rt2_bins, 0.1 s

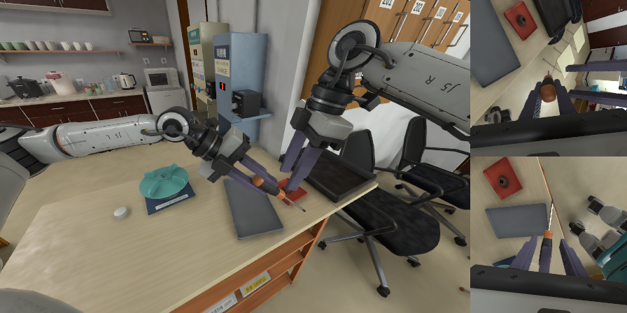R 470 23 278, -7 18 -98, -93 -36 0, 52. L 453 69 244, 28 -71 -64, 24 -60 77, 28. Base. Camera 152 34 530, 77 32 -56, 38 -92 0

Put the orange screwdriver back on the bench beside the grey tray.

0 128 128 128 128 128 128 151 128 128 128 128 128 128 218 128 128 128
